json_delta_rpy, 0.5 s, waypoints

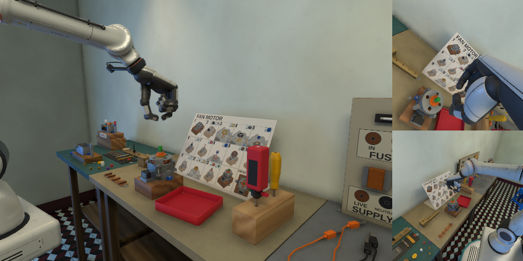R 530 -165 258, -2 -13 -99, 98 -21 1, 3, tips 24 49 154, 26 85 157, 9 62 105, -14 57 93, -31 55 85. Base. Camera -80 -742 366, 81 56 -17, 57 -82 -1

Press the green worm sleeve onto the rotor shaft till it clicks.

{"done": true}
